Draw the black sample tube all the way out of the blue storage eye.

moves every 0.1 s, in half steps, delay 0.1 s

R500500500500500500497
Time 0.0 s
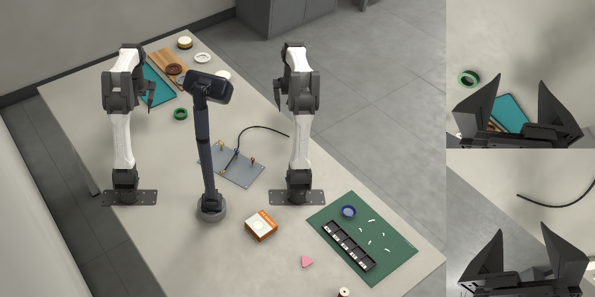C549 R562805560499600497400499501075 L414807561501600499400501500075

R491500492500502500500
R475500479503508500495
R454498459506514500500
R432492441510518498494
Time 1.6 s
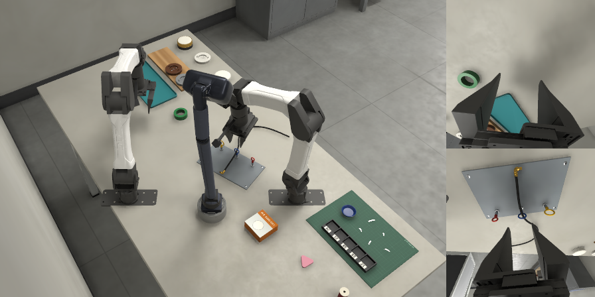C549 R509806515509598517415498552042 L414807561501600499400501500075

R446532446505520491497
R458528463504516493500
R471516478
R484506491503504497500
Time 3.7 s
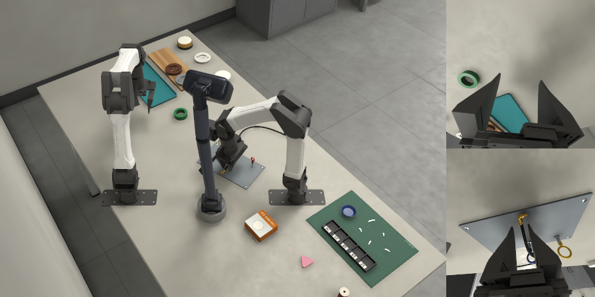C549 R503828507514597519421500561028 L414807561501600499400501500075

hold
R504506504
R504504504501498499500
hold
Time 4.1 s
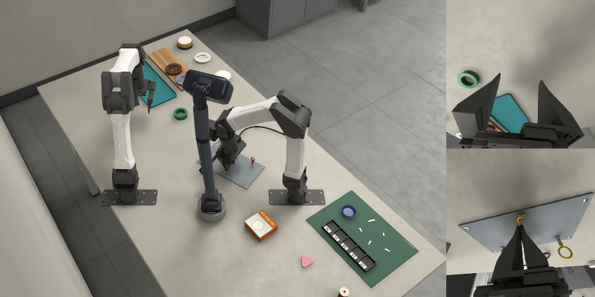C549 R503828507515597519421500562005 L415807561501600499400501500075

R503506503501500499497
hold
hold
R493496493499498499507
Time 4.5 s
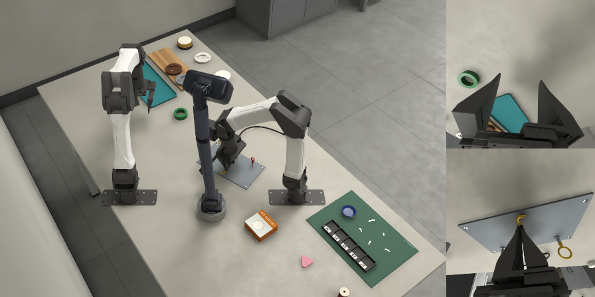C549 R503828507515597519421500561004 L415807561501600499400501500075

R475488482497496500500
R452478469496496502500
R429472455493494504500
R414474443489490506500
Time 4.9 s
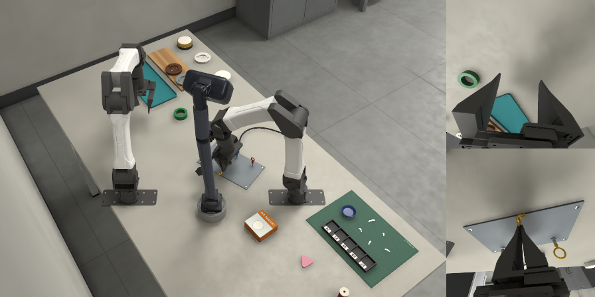C549 R498826503514597518420501559005 L415807561501600499400501500075

R408482435485488508500
R403488431483488506500
R400492428483486506500
R402494424483484506500
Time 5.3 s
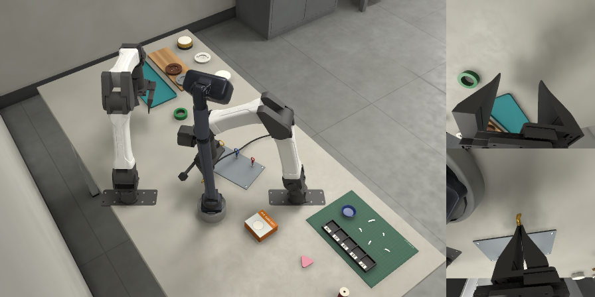C549 R481822492509599511415502553005 L414807561501600499400501500075

R407496415482484508500
R415496406480484509500
R422498399479482510500
R435502391478482512500
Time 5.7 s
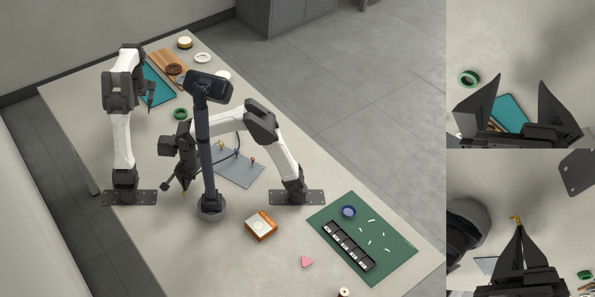C549 R464821476502600501410501543005 L414807561501600499400501500075

R443504386476482513500
R450506381474482516500
R453508381472482518500
R454514382469480518500
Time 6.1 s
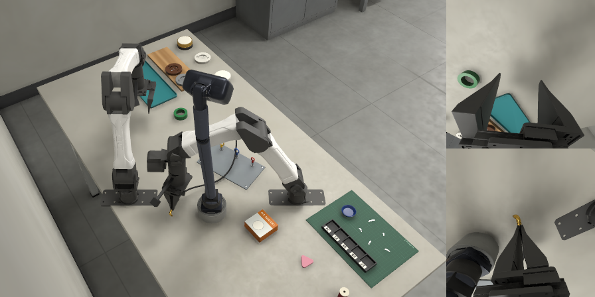C549 R455821456494599485405499532005 L415807561501600499400501500075

R457520388467482518500
R459524401468482516500
R462524418471484514500
R473524439478488506500
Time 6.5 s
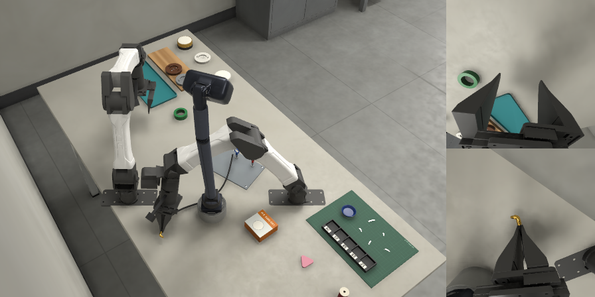C549 R448824437486593465403493522005 L414807561501600499400501500075

R479518458483492503500
R487510473489494503500
hold
hold
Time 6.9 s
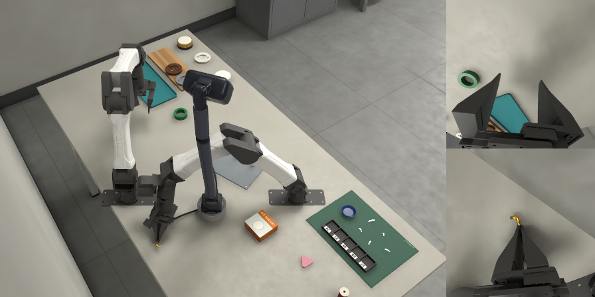C549 R445827431486589457402494519005 L414807561501600499400501500075

hold
hold
R494502492499498501521
hold
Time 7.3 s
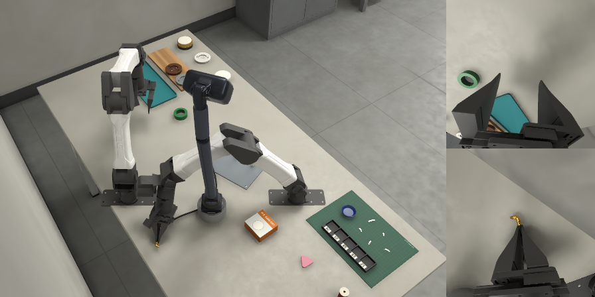C549 R445827431486589457402493519005 L415807561501600499400501500075

hold
hold
R498502493497498500519
R498486493
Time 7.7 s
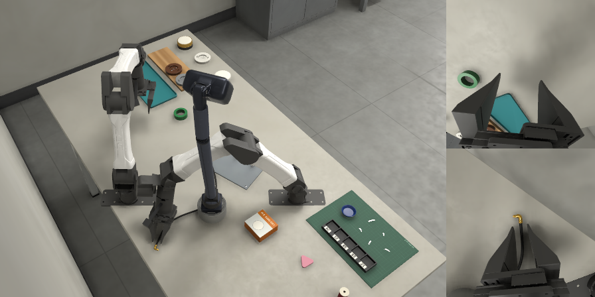C549 R445826431485589457402493518036 L414807561501600499400501500075

R500464492500498500517
R501434493500498500500
R501408493499498501513
R498394493
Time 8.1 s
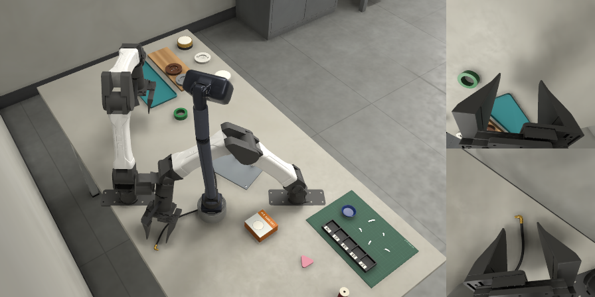C549 R445821430488589456402495518072 L414807561501600499400501500075

R494394492
R496414493
R500434494
R503456494
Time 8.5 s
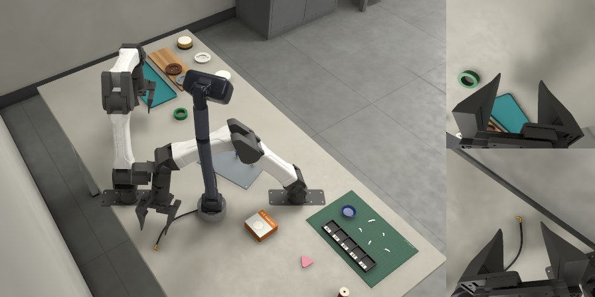C549 R444808430487589456402495518075 L415807561501600499400501500075

hold
R500476494
hold
hold
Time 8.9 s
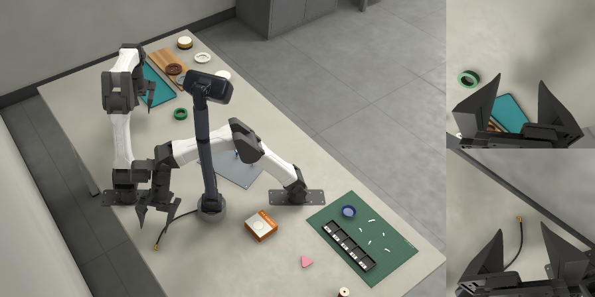C549 R445806430487589456402495518075 L414807561501600499400501500075

hold
hold
hold
hold
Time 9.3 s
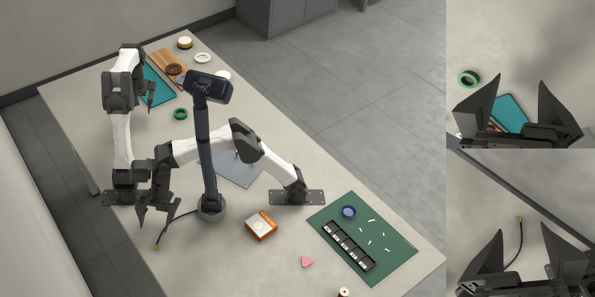C549 R445806430487589456402495518075 L414807561501600499400501500075

hold
hold
hold
hold
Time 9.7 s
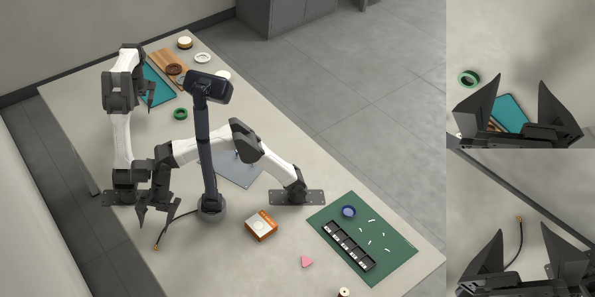C549 R445806430487589456402495518075 L414807561501600499400501500075

done
